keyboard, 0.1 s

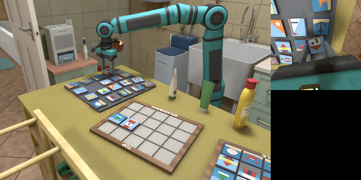R -151 450 1087, 0 100 0, -81 0 59, 54. Camera 507, 0 47 88, 100 -1 0

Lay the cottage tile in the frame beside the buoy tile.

> d2 r1 s21 q8 x10
